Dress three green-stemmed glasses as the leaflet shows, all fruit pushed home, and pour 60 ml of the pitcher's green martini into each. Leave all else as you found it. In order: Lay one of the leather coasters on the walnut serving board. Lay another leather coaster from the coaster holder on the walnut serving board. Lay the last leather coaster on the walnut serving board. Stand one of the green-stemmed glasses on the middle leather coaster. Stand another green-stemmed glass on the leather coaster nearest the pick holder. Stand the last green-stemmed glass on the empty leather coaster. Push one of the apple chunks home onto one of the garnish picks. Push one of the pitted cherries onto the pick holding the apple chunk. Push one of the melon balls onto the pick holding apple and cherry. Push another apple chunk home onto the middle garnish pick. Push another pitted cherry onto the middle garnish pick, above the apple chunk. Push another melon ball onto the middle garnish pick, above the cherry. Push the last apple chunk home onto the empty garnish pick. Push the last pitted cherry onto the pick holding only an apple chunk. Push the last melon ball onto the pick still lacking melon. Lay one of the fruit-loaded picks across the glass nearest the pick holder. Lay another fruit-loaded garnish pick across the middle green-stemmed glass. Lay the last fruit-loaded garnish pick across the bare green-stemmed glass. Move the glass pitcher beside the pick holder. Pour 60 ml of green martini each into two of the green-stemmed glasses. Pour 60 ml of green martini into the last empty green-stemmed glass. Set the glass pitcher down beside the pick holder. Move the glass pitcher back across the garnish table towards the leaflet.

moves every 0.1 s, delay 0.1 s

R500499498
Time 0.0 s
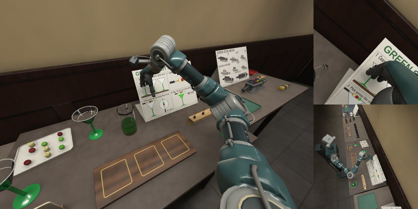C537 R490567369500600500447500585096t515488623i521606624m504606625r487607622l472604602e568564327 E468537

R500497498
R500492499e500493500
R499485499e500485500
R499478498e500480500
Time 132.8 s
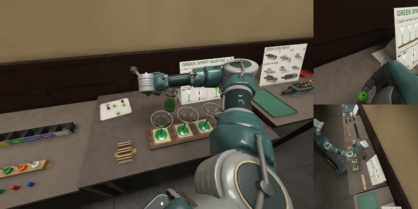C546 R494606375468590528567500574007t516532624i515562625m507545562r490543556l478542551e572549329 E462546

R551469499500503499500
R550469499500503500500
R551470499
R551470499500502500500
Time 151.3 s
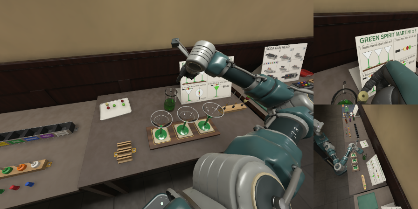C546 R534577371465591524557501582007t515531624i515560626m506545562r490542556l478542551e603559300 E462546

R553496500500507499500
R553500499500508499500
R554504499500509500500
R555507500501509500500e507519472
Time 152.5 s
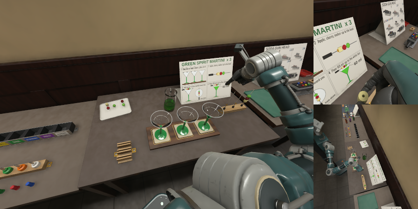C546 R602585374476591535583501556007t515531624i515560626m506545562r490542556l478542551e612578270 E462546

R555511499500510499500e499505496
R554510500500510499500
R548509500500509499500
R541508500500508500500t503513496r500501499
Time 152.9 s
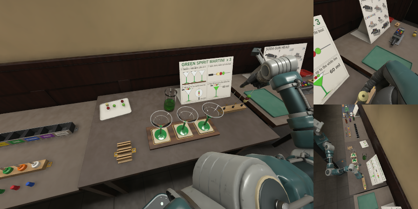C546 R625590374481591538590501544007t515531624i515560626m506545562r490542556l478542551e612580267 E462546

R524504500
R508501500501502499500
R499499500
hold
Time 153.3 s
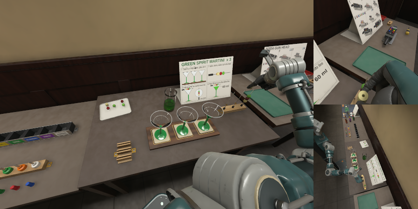C546 R634592374483591539592500539006t516531624i515560626m506545562r490543556l478542551e612579267 E462546

hold
hold
R498500500
hold
hold
R498499500
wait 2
R498502504
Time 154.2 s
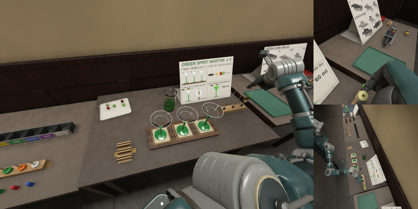C546 R634592374484591539592500539006t516531624i515560626m506545562r490543556l478542551e612579267 E462546

R497505508
R498508509
R499509507
R501509504
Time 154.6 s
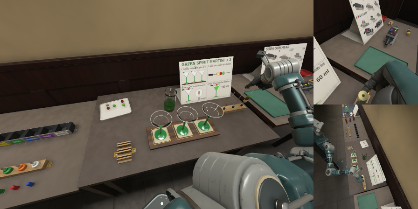C546 R634594377484591539592500539006t516531624i515560626m506545562r490543556l478542551e612579269 E462546

R501508503
R502508502
R502508501
R501505500
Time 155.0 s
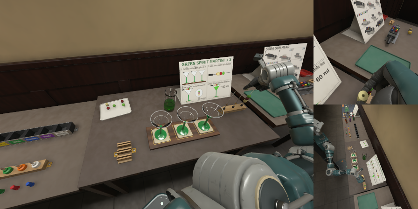C546 R634598379484591539592500539006t516531624i515560626m506545562r490543556l478542551e612579269 E462546

Rt500513496i502486495
hold
hold
hold
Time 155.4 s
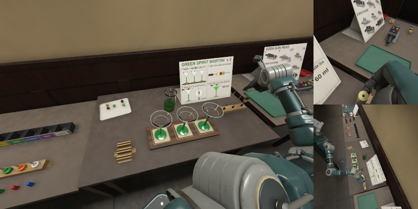C546 R635599379484591539592500539006t515531624i515560626m506545562r490543556l478542551e612579269 E462546

R499500500t503516495i503484494m500500501r500500501l500500501
R499503500t504526490i505474488
R498519499t505531487i506469485e498507500
R497536498t505532487e496514496
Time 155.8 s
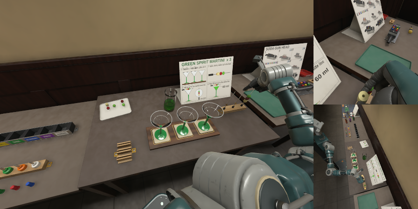C546 R635600379484591539592500539006t515531624i516560625m506545563r490543556l478542551e612579269 E462546

R497547498t503531487
R498541500500500500500t504532486r499501499
R498538499
R498535499
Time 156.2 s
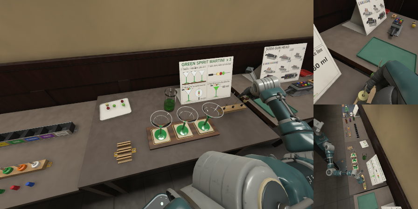C546 R634616379484591539592500539005t515532624i516559625m506545563r490543556l478542551e610584267 E462546

R499525499
R499515499
R499508499
R499506499
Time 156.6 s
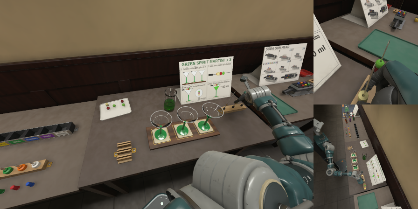C546 R634627379484591539592500539005t515532624i516560626m506545563r489543556l478542551e609586266 E462546

R499506499
R499507499
hold
hold
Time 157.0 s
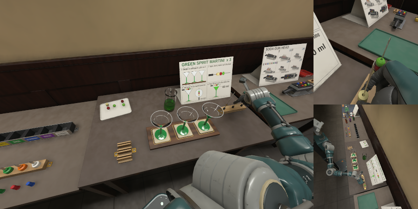C546 R635628379484590540592499539005t515533624i516560626m506545563r489543556l478542551e610587267 E462546

R499502499t503523491i504476489m500500499
R499498500t501508498i501491498m500500499
R499498500t500499500i500501500m500500501
Rt500499500m500500501
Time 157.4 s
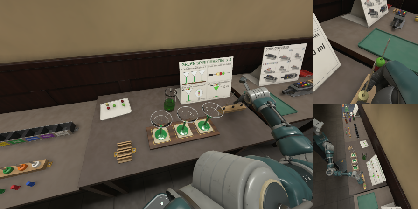C546 R635627379484590539592500539006t515532624i516560626m506545563r489543556l478542551e610587267 E462546

Rt500499500i500502500
Rt501499500i500502500
Rt500495500i499506500m500500501r500499501l500499501
Rt500494500i499507499m500498504r500500503
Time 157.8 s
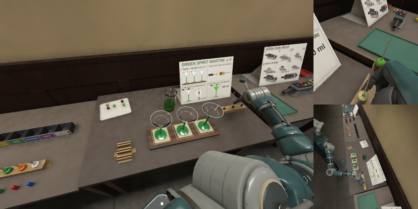C546 R634627379484591539592500538009t515530624i516563626m506545564r489543556l478542551e609586266 E462546

Rt500496500i499505500m500499504r500499504l501498504
Ri500502500m500499507r501497505l501497504
Rr500498506l501499505
Rm500500505
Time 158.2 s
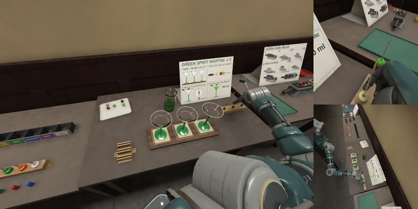C546 R634627379484591539592500539017t515525624i515569626m507543568r490542560l478539555e609586266 E462546

Rr500500502l500501503
Rm500500502r500500502
hold
R499497499
R499487499e500500503
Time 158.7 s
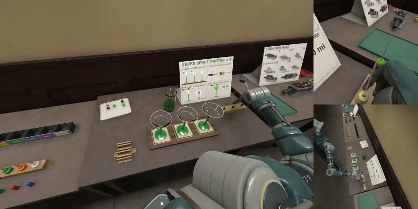C546 R634627379484591539592500539017t515524624i515569626m507543574r490540565l478540559e609586266 E462546

R499473499e501496503
R499458497e503491503
R500448494t500499500i500501500e505486503
R499444493e505486504
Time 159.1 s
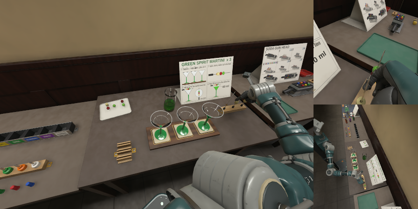C546 R635617378484591539592500538017t515524624i515569626m507543574r490541566l478540559e610585266 E462546

R496444494e504485507
R485451498500499500500e502488511
R471461501500498500500
R458475504500497500500
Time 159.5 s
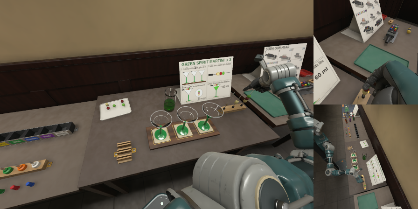C546 R633595376484591539592500539018t515524624i515570626m507543574r490541566l478540559e612579268 E462546

R449485505500497500500
R445493505499497500500
R443496506499497500500
R443498506500497500500e497495517
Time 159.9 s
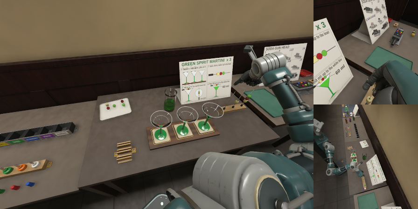C546 R614588378482591538591500542018t515524624i515570626m507543574r490541566l478540559e612577272 E462546

R442499505500497500500e496496519
R441499505500497501500
R441499505500497501500
R442499505500497500500
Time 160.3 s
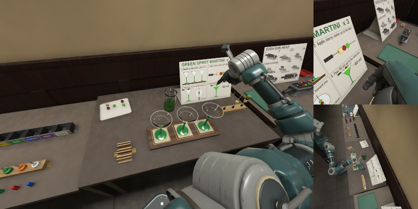C546 R590588380481591538589500546018t515524624i515570626m507543574r490541566l478540559e611574279 E462546

R442500505499497500500
R442500505499497500500
R442499505500496501500
R442499504
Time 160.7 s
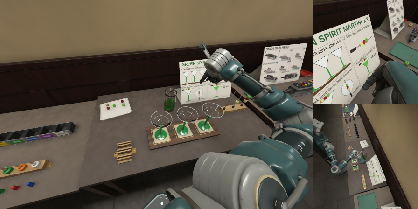C546 R567588382480591537587500549018t515524624i515570626m507543574r490541566l478540559e607566291 E462546

R442499504500497500500
R442500504500497500500
R443502504500497500500
R443504504500497500500
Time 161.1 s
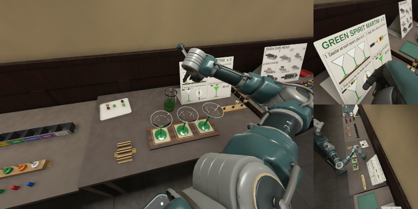C546 R543588384478591536585500553018t515524624i515570626m507543574r490541566l478540559e599556306 E462546

R444506504500497500500
R445510504500497501500e464478530
R446512504500497501500e461479528
R447513504500497500500
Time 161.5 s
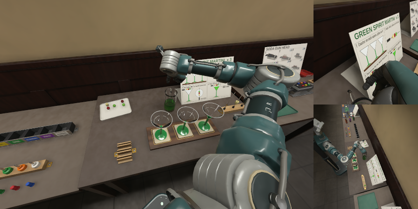C546 R520591386477591535583500556018t515524624i515570626m507543574r490541566l478540559e585547320 E462546

R447517503500497500500
R447520503500497500500
R448522503500497501500
R448523503500497501500e453499517
